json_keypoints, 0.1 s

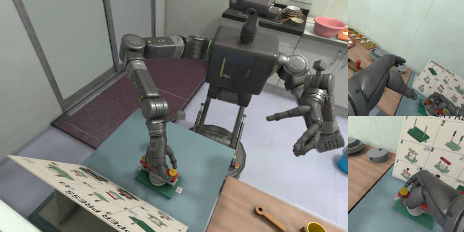R 646 -121 882, 2 52 -86, 100 -5 0, 19, tips 15 23 124, 15 70 125, 7 44 74, -10 40 66, -21 39 60. L 534 158 1094, 55 -73 -40, -82 -57 -9, 96, tips 15 12 123, 21 -106 124, 4 -106 125, -13 -107 122, -28 -104 102. Camera 998 -26 1515, -68 -20 -71, -34 94 6
{"right": {"points": [642.8, -183.2, 984.7, 626.3, -120.5, 881.9, 665.3, -122.3, 881.9], "thumb": [14.9, 22.9, 124.1], "index": [15.1, 70.3, 125.3], "middle": [6.6, 43.6, 74.0], "ring": [-10.1, 39.9, 66.4], "little": [-21.2, 39.4, 59.5]}, "left": {"points": [467.6, 245.5, 1142.6, 486.1, 124.7, 1089.4, 581.1, 190.5, 1099.6], "thumb": [15.0, 12.0, 123.1], "index": [21.1, -105.6, 124.2], "middle": [4.0, -106.2, 125.3], "ring": [-12.6, -106.9, 121.5], "little": [-28.2, -104.4, 102.2]}}

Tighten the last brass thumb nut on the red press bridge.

{"right": {"points": [643.5, -169.1, 992.4, 635.6, -120.1, 882.7, 655.6, -121.0, 882.7], "thumb": [14.9, 33.9, 124.0], "index": [15.1, 58.3, 125.3], "middle": [6.6, 43.5, 73.7], "ring": [-10.2, 40.1, 65.8], "little": [-21.3, 39.4, 59.2]}, "left": {"points": [467.6, 245.3, 1142.7, 486.1, 124.6, 1089.4, 581.1, 190.3, 1099.7]}}
